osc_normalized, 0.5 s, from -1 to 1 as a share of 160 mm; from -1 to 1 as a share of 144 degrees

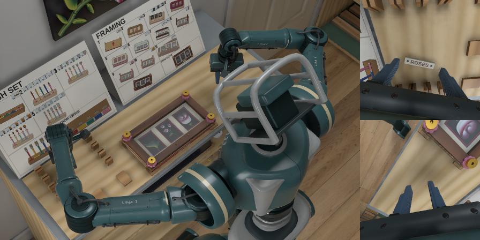R 388 -227 125, -1 0 -100, 63 78 0, 34. L 500 380 49, -1 -1 -100, -95 32 1, 86. Base. Camera -326 693 1588, 39 -39 -83, -67 -74 3

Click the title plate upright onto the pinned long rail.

[0.058, -0.114, 0.027, 0.001, -0.001, 0.243, 0.38, 0.000, 0.000, 0.000, 0.000, 0.000, 0.000, -0.57, 0.000, 0.000, 0.000]
